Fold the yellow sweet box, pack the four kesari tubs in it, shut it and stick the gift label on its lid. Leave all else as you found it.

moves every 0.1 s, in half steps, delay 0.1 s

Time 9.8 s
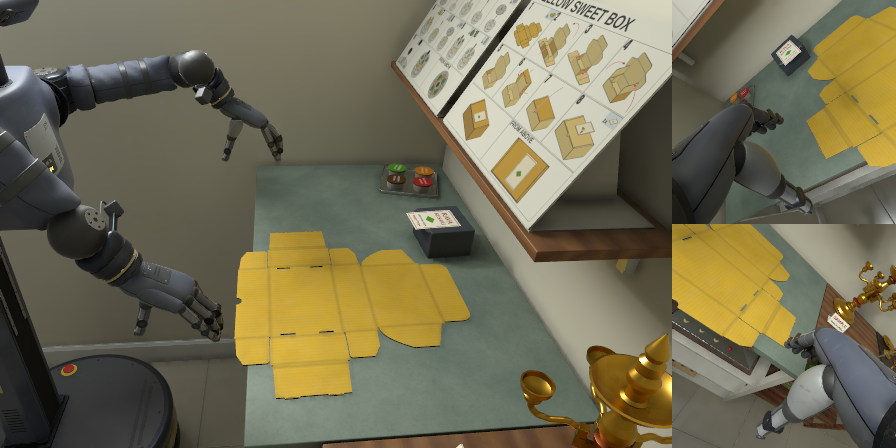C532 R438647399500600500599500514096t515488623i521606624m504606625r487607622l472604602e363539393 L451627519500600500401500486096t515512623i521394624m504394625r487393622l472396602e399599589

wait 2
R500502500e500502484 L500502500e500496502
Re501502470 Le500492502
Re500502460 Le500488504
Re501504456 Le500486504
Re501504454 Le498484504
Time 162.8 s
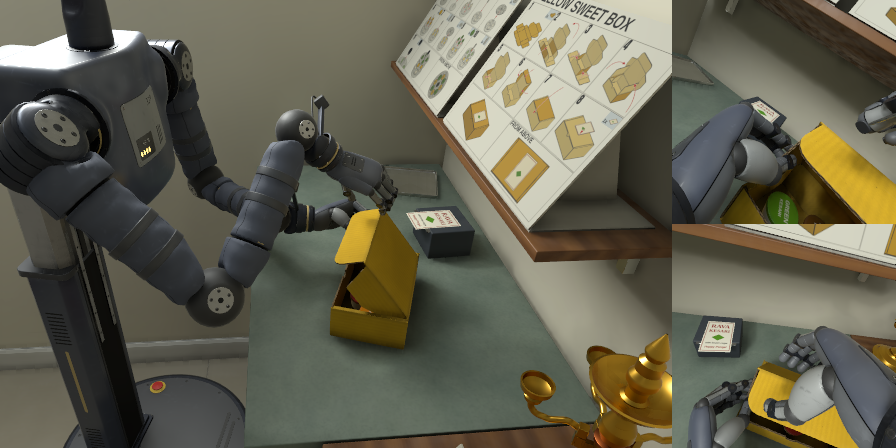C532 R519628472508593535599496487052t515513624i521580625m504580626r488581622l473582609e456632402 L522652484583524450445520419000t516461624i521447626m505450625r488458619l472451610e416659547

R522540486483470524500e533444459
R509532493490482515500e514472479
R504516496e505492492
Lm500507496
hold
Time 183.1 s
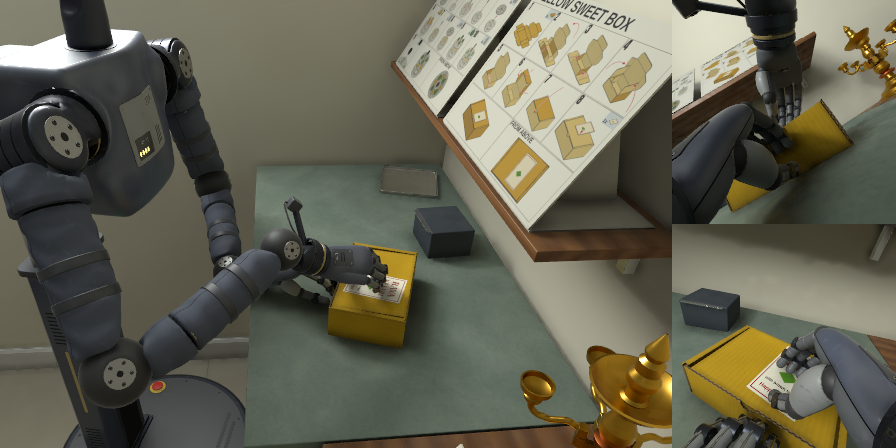C532 R513659454526584548596472497030t514525624i521570625m504570625r488570622l473572609e424644372 L497673453586547480455588511018t515470625i521437625m504437625r487436622l472434609e421659542

R496490504 L487498505
R496468500t497480500i500508500m500508501r500508500l500508500 L473498511t500507500i500488501m500491500r500493500l500493500
R492444495t500479498i500516500m500516500r500516500l500516500 L462496520t500515499i500485499m500486499r501490500l500486500
R485434486t503484499i500523500m500519501r500517501l500519499 L461490528t500523499i500482499m500485499r501483500l498478500
R477438475t503485499i500525499m500522500r500525500l500519496 L466486534t500526499i500480499m500481500r500478501l499477497
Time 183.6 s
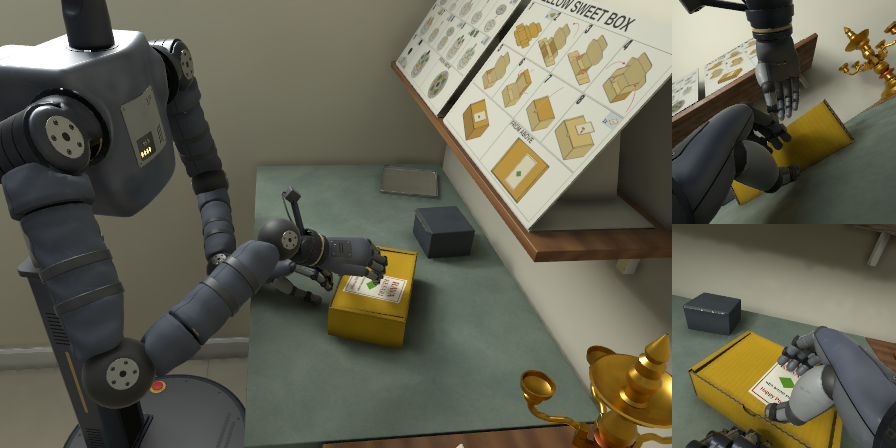C532 R512651453525584548596473497064t512502624i521581626m504581625r488581622l473584609e426641370 L491672456586547480454588511042t515480625i521421626m504424625r488428622l472423610e417659547

R470448464t502488499i500518499m500522500r500523499l500514494 L475484542t500525500i500481501m500476501r500476501l500479494
R464456460l500509495e483470452 L483484544t500523498i500482499m500477500r500479499l501486494
R461464455i500504499r500506499l499507496 L489486547t499523495r500486499l501491496
R459472453 L492486549t498522493r500491499
R457478453 L494486550t497519493
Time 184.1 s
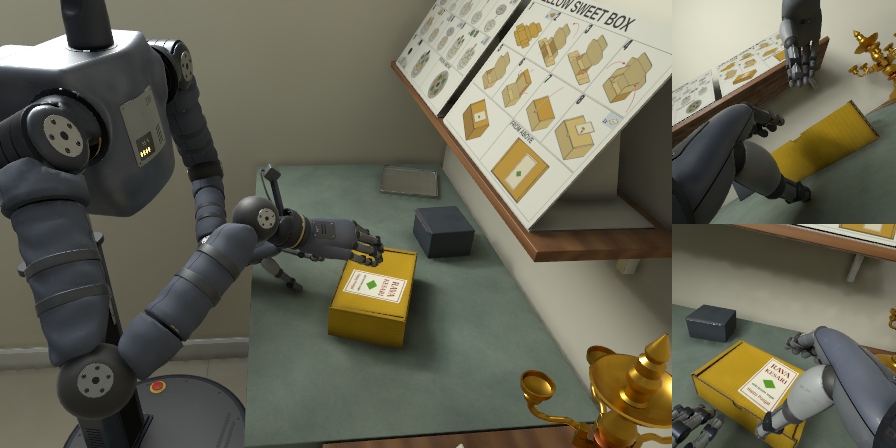C532 R503638442525584548596473497096t515488623i521604625m504606626r488607622l473600604e420634358 L486667468586547480455588510096t518506624i521396625m504395626r488396622l472397603e413655559

R455480451i500501500 L496484550
R459484455 L497486544t498508497e503476545
R470490466 L500488532t500501500e504480535
R482496478 L502492520t501493504
L501496508t501492504
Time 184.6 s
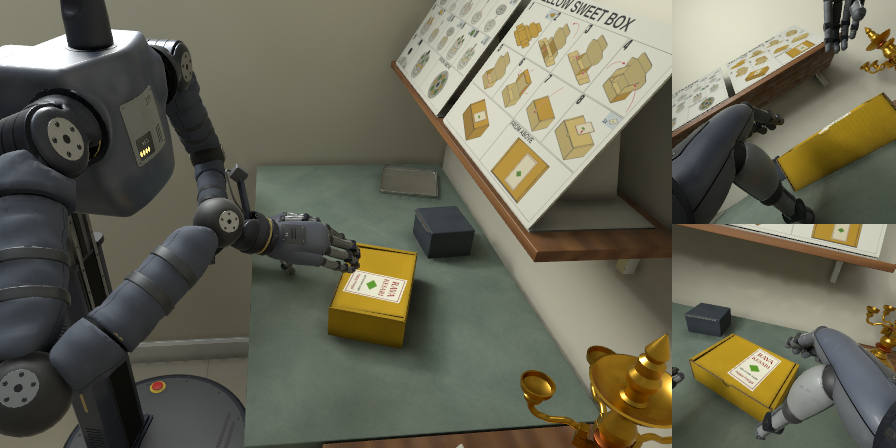C532 R492634431525584548596473497096t515487623i521606624m504606626r488607622l473601604e409625347 L485663479586547480454588511096t516520619i521396625m504394625r488393622l473397603e413650569

R498500498 Lt499493503
hold
hold
hold
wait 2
R502502498
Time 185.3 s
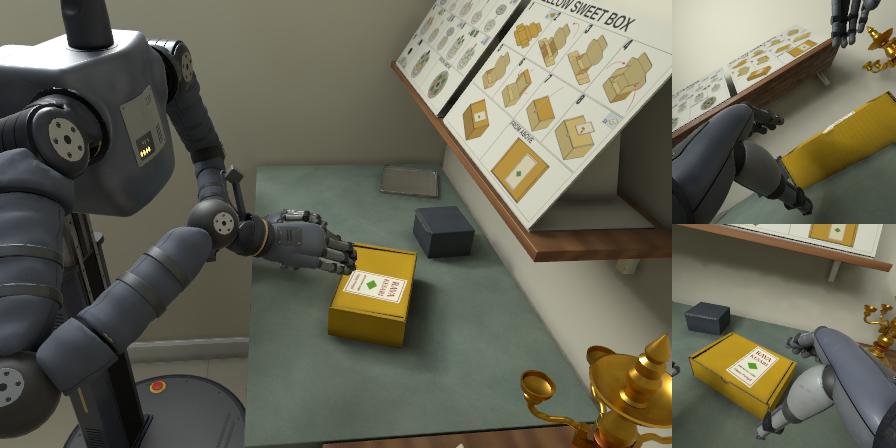C532 R492634431525584548596473497096t515487623i521606624m504606626r488607622l473601604e408624346 L485663479586547480454588511096t515512623i521396625m504394625r488393622l473397603e413650569

hold
R500500500
hold
hold
hold
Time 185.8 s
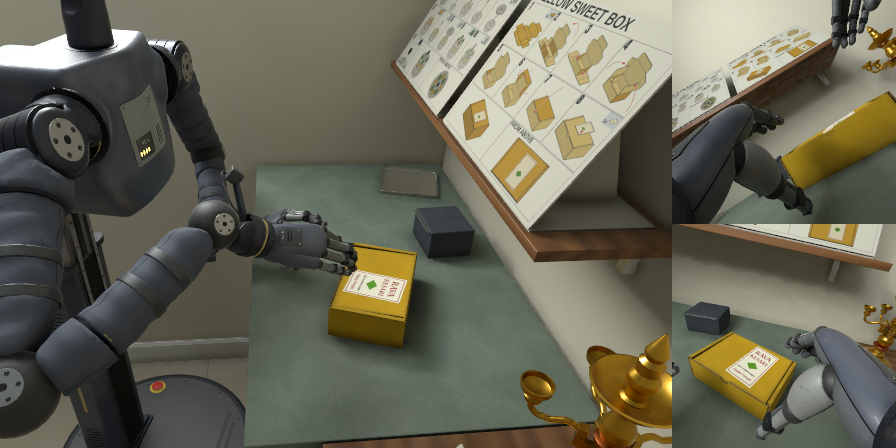C532 R492634430525584548596473497096t515487623i521606624m504606626r488607622l473601604e408624346 L485663479586547480454588511096t515512623i521396625m504394625r488393622l473397603e413650569

hold
hold
hold
hold
hold
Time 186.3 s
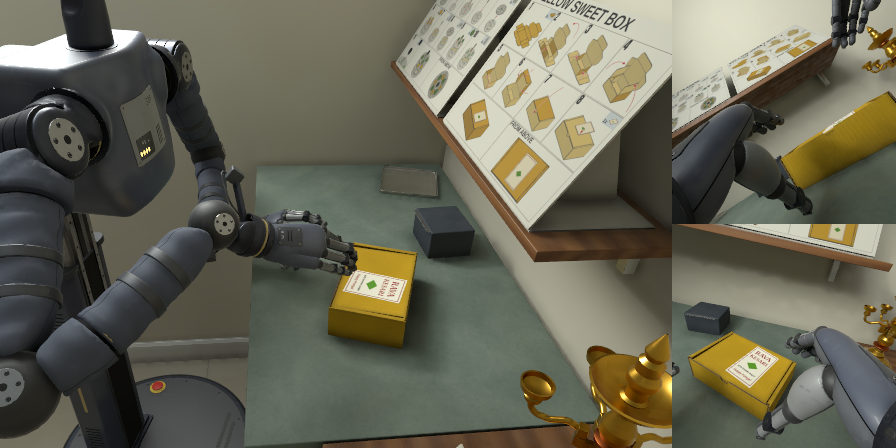C532 R492634430525584548596473497096t515487623i521606624m504606626r488607622l473601604e408624346 L485663479586547480454588511096t515512623i521396625m504394625r488393622l473397603e413650569

done
